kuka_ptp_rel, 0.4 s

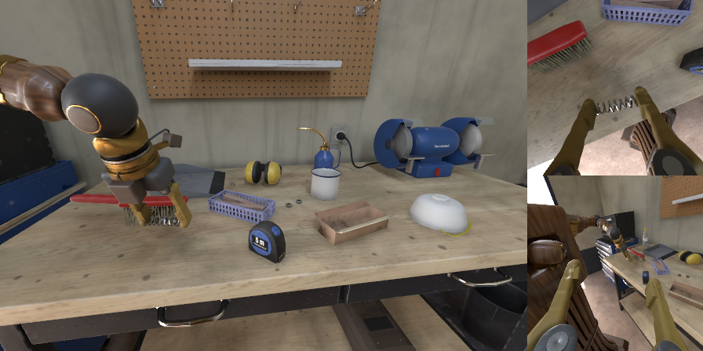R joints 131 18 5 103 -123 86 -125, 403 -97 296, -30 95 -7, 88 25 -41, 100. L joints 54 94 104 140 51 72 88, 322 411 93, 31 20 -93, 54 -84 0, 61. Torso joints 508. Camera 164 57 293, 74 58 -34, 61 -79 -1

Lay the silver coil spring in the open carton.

R: PTP_REL {A1 0.10, A2 0.03, A3 -0.03, A4 0.19, A5 -0.02, A6 -0.07, A7 -0.11}
L: PTP_REL {A1 3.54, A2 -21.04, A3 4.73, A4 -9.16, A5 0.61, A6 17.44, A7 8.42}
L: GRIP(56.0)
